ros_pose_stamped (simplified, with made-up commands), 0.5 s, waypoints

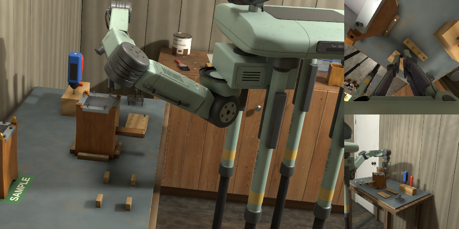R 507 -247 193, 0 0 -100, 46 -89 0, 8. Base. Camera 743 1423 816, -24 -89 -39, -97 21 10
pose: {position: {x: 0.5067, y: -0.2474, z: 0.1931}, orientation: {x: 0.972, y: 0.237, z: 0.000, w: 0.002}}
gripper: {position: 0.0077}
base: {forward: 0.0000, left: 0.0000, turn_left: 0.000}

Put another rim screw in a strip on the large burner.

pose: {position: {x: 0.5561, y: -0.1885, z: 0.2303}, orientation: {x: 0.913, y: 0.409, z: 0.002, w: 0.000}}
gripper: {position: 0.0000}
base: {forward: -0.0006, left: -0.0001, turn_left: 0.000}
